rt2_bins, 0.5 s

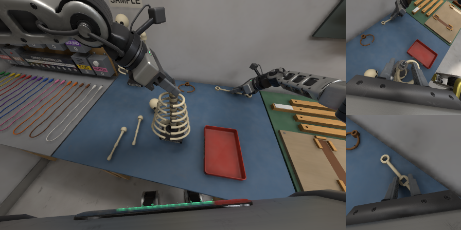R 615 -397 19, 52 38 -77, 59 -81 0, 26. L 382 -21 259, 16 -63 -76, -97 -25 0, 45. Base. Head -4 53. Camera 114 -5 471, 60 -4 -80, -6 -100 0

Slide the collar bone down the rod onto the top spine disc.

0 102 169 184 128 128 133 255 126 166 139 137 130 143 151 128 128 128 128 128
